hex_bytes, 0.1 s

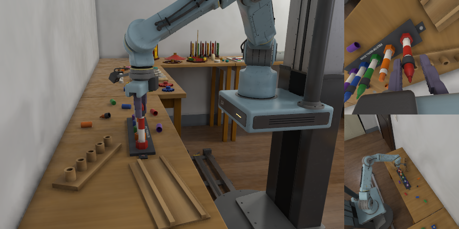R -82 240 799, 0 100 0, -22 0 -98, 31. Base. Camera 361, 0 30 95, 100 0 0

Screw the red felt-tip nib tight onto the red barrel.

7DC8038027FF80C5C992A800800800
